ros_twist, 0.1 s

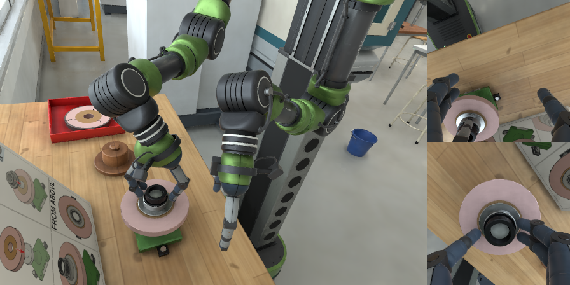R 478 240 124, 0 0 -100, 81 -58 0, 53, tips 0 -36 146, 12 34 146, -12 34 146. L 379 355 152, 0 0 -100, 42 91 0, 117, tips 0 68 145, 12 -66 147, -12 -66 146. Base. Camera 603 631 577, -43 -68 -60, -89 43 15

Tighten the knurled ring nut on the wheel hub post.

right_twist: {linear: {x: -0.005, y: -0.005, z: 0.001}, angular: {x: -0.01, y: 0.00, z: 0.13}}
right_gripper: {position: 0.049}
right_thumb: {thumb_x: 0.000, thumb_y: 0.020, thumb_z: -0.005}
right_index: {index_x: 0.000, index_y: -0.021, index_z: 0.000}
right_middle: {middle_x: 0.000, middle_y: -0.017, middle_z: 0.000}
left_twist: {linear: {x: -0.003, y: -0.004, z: 0.002}, angular: {x: 0.00, y: 0.00, z: 0.00}}
left_gripper: {position: 0.117}
left_thumb: {thumb_x: 0.000, thumb_y: 0.000, thumb_z: 0.000}
left_index: {index_x: 0.000, index_y: 0.000, index_z: 0.000}
left_middle: {middle_x: 0.000, middle_y: 0.000, middle_z: 0.000}
cmd_vel: {linear: {x: 0.000, y: 0.000}, angular: {z: 0.00}}
